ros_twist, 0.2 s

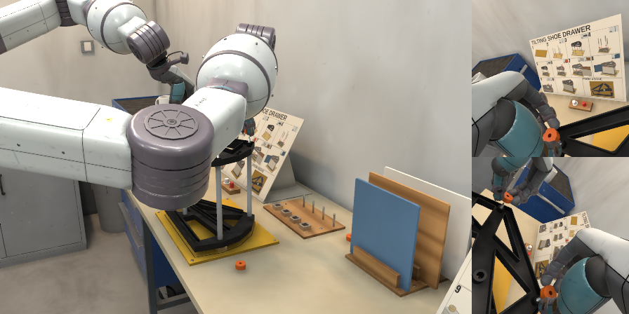R 806 -19 297, 15 1 -99, 26 96 5, 17, tips 22 38 153, 34 75 154, 9 77 154. L 679 158 297, 1 1 -100, -70 -71 -1, 17, tips 21 -38 153, 33 -76 155, 8 -76 154. Base. Camera 330 -981 547, 40 87 -30, 91 -42 -1

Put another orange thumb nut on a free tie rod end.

right_twist: {linear: {x: -0.002, y: -0.001, z: -0.017}, angular: {x: 0.07, y: -0.01, z: 0.00}}
right_gripper: {position: 0.002}
right_thumb: {thumb_x: 0.000, thumb_y: 0.000, thumb_z: 0.000}
right_index: {index_x: 0.000, index_y: 0.000, index_z: 0.000}
right_middle: {middle_x: 0.000, middle_y: 0.000, middle_z: 0.000}
left_twist: {linear: {x: 0.000, y: 0.000, z: -0.015}, angular: {x: 0.01, y: -0.02, z: 0.00}}
left_gripper: {position: 0.002}
left_thumb: {thumb_x: 0.000, thumb_y: 0.000, thumb_z: 0.000}
left_index: {index_x: 0.000, index_y: 0.000, index_z: 0.000}
left_middle: {middle_x: 0.000, middle_y: 0.000, middle_z: 0.000}
cmd_vel: {linear: {x: 0.000, y: 0.000}, angular: {z: 0.00}}
